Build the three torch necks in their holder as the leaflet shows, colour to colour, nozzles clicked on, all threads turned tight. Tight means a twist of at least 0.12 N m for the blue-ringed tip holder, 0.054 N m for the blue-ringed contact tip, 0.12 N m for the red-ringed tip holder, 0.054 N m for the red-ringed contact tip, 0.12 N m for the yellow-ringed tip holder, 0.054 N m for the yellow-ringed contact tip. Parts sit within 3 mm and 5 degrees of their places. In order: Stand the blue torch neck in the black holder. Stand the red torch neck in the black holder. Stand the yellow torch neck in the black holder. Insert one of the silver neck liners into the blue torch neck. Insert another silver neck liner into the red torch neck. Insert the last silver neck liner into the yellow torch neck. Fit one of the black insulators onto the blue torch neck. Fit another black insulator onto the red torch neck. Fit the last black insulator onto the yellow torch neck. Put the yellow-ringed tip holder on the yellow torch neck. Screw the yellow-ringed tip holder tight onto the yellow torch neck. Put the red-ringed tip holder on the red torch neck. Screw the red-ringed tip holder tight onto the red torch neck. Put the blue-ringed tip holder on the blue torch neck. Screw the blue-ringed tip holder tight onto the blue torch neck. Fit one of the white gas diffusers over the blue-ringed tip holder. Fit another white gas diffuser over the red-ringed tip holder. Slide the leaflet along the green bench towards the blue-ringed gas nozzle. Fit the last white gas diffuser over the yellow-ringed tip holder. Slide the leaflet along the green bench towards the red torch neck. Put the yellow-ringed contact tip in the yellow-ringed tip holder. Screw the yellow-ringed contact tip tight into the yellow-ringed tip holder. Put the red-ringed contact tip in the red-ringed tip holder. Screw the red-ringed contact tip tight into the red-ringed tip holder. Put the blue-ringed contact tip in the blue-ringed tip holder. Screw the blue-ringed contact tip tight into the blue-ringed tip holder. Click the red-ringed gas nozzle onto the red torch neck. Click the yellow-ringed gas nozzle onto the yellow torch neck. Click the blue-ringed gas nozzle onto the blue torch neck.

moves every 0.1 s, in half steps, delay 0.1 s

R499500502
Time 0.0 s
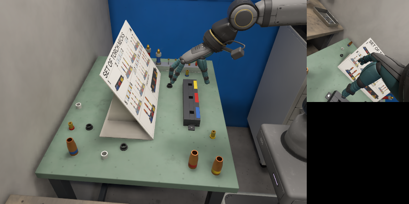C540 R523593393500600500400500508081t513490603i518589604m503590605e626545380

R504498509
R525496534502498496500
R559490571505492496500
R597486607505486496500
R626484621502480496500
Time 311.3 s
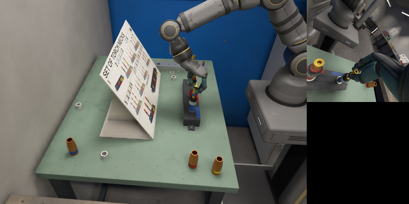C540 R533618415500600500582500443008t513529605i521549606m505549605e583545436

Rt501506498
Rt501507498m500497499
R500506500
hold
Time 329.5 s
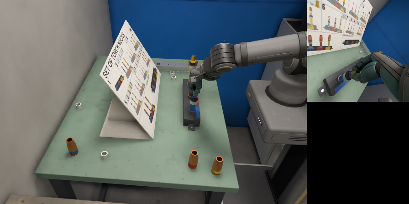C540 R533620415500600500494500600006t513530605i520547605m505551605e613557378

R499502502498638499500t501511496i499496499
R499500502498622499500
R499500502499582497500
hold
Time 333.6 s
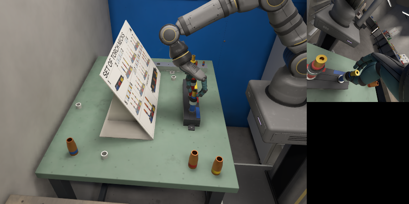C540 R533620415500600500582500443020t512523605i520556605m506556605e582546436

R500498500t500506500
Rt500506500i500495500m500495500
Rt500506500i500495500m500495500
Rt500500499i500495500m499500500
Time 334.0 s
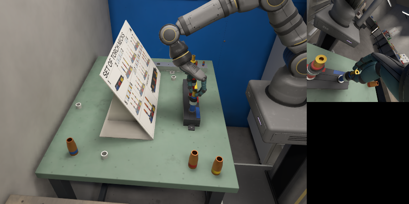C540 R533620415500600500582500443010t513528605i520550606m506551606e582546436

Rt500500499i500494500
Rt500507498i499499499m500497498
Rt501512497i499499499m500494498
Rt501513497i499499498
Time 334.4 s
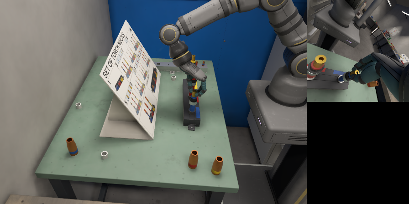C540 R533620415500600500582500443008t513530605i520549605m505551606e582546436

R499500502500504500500t501511497i499497498
R500500500500536500500t500509498i499496499
R502500501500580500500m500493497
R501500503500616500500
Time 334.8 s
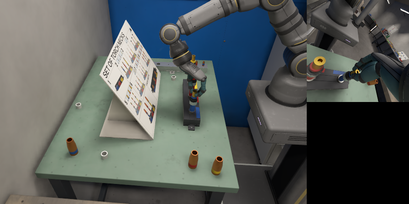C540 R533620415500600500565500424007t512529605i520548605m506551606e584544436

R501500503498634499500t501511497
R499500502498638499500t502512496
R499500502498640499500t503513495i499496498m499492497
R499500502500640500500
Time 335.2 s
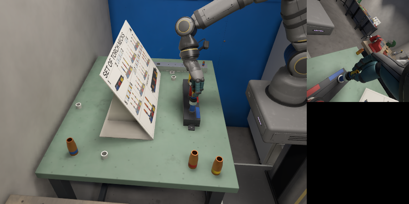C540 R533620415500600500502500400007t512530605i520548605m506551606e598536436

R501500503500640500500
R501500503500640500500
R501500503500638500500
R501500503500622500500
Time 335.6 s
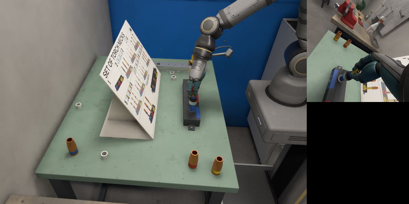C540 R533620415501600500429501429006t513531604i520548605m505551606e614531431

R499500502500602500500
R499500502500584500500
R497500501499576502500
R498498499499572502500
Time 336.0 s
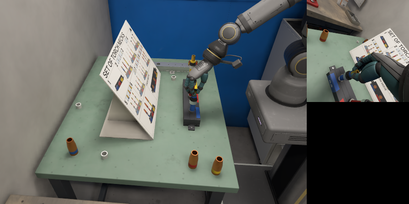C540 R534620415501600500403501476006t513531604i520548605m505551606e623530427

R496498498499572502500t500511497e518506437
R496498498499574502500
R497500501500582500500
R498500499500600500500
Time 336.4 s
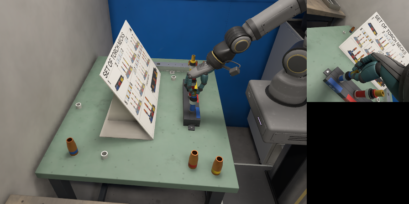C540 R533620415500600499402500517006t513530605i520548605m505551606e626532415

R499502502501620498500i500497499
R500504500501634498500t501509498i500498500
R500506500501640498500t501510497
R500504500500640500500t501511496i499497499
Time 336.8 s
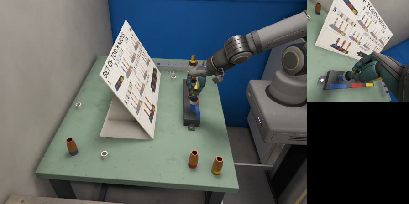C540 R533620415500600500437501578006t513530605i520547605m505551606e624544389

R499504502500640500500t501512496m500491496
R499504502500638500500
R499504502500638500500
R499504502498638499500m499491496
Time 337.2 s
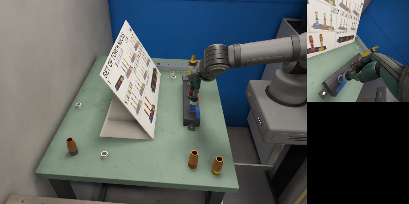C540 R533620415499600500512500599006t513530605i520547605m506551606e609559377

R499502502499626497500
R501502503499588497500
hold
hold
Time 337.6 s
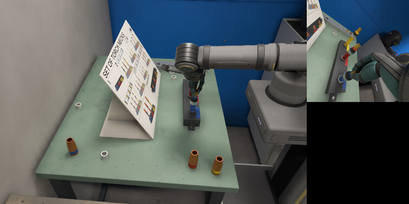C540 R533620415501600501564499576006t513530605i520547605m505551605e595567379

hold
R499500502
Rt501511496i500498499m500492496
R499500502499466502500t500505499i500499500m500496499
R499500502499424502500t500499500i500501500m500501500e566466488
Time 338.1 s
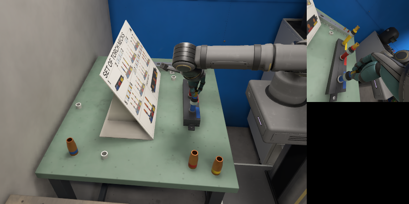C540 R533620415501600500563499578007t513530605i520547605m505550605e595567379

R500498500497384501500
R502498501498364499500t500499500i500502500m500502500
R502496501500358500500t499498500i500503500m500502500
R501496503500356500500t499497500i500504500m500504500
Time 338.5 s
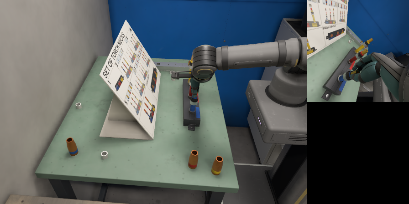C540 R533620415501600500490501599012t513527605i520550605m505553606e611557378

R501498503499356502500t499493499i500506500m500506500
R501498503499356502500t500495499m500503500
R502498501499358502500t500497499
R502498501501358503500m500499500
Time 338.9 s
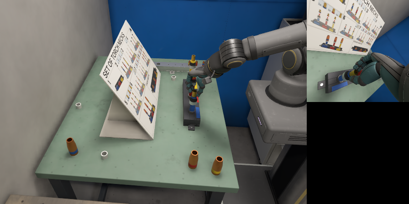C540 R533620415500600499427501569022t513522605i520555605m505557606e626542392

R502504501502374501500
R501508503500396500500t500501500e489448649
R501508503500414500500e483470616
R501506503500424500500e482484588
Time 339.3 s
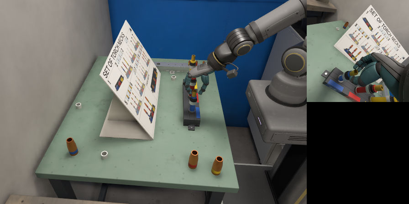C540 R533620415500600499401500510021t513522604i520556605m505556605e626531417

R500504504500426500500
R500504504501424498500
R498502504500422500500
R496498503502414501500
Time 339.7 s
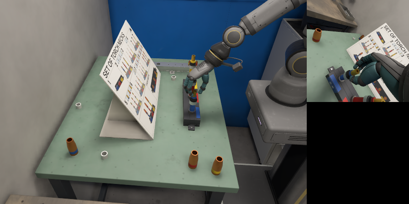C540 R534621415501600500407501463021t513523604i520556605m505556605e622530427

R496498503499396502500
R495496502499378502500
R496498503499366502500
R496498503499360502500
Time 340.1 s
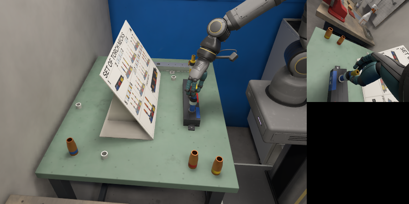C540 R533620415500600500451500413021t513523604i520556605m505556605e611531432

R500500504500360500500
R500500504500360500500
R500502504500360500500
R499500502500360500500
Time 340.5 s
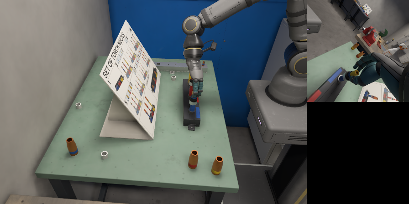C540 R533620415499600500529500404021t513523604i520556605m505556605e595537437

R499500502501360498500
R497500501501378498500
R497500501501418498500
hold
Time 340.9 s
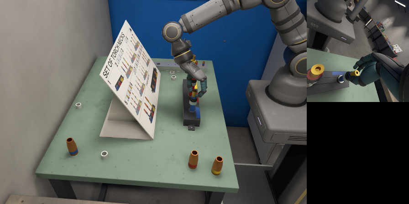C540 R533620415500600500581500441021t513523604i520556605m505556605e583545437

hold
R502498501
hold
Rt500501500m500498500
Rt500504500i500496500m500494500
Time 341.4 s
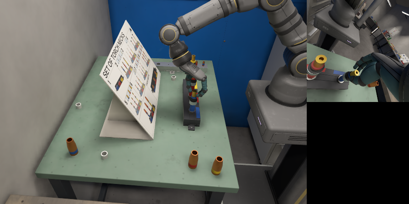C540 R533620415500600500582500443020t513523604i520556605m505556606e582546436

Rt500504500
Rt500504500i500496500m500494499
Rt500504500i500496500m500494499
Rt500502500i500496500m500499500
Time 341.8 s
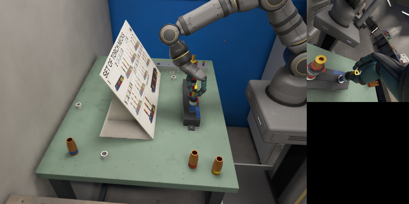C540 R533620415500600500582500443011t513527605i520550605m505549606e582546436

Rt500499500i500496500
Ri500496501
Ri500495500
Rt500503499i499499499m500498499
